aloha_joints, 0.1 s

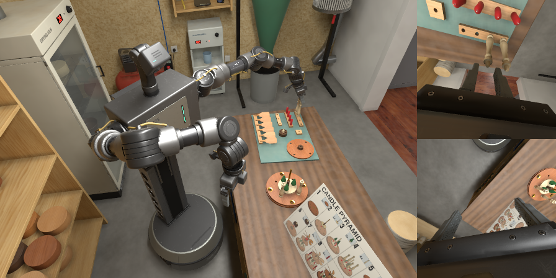R joints 124 4 -110 89 -73 34 160, 520 -45 422, 0 0 -100, -26 97 0, 110. L joints 65 87 -98 46 -44 17 106, 299 900 161, 24 24 -94, -71 71 0, 32. Torso joints 836. Base. Camera 867 -446 1219, -53 47 -71, 72 69 -8
[1.132, 1.527, -1.703, 0.811, -0.763, 0.293, 1.844, 0.29, 2.161, 0.063, -1.926, 1.552, -1.269, 0.596, 2.786, 1.00, 0.836, 0.000, 0.000, 0.000]

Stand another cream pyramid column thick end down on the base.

[1.064, 1.502, -1.729, 0.797, -0.677, 0.326, 1.903, 0.29, 2.162, 0.064, -1.926, 1.554, -1.269, 0.595, 2.787, 1.00, 0.836, 0.000, 0.000, 0.000]
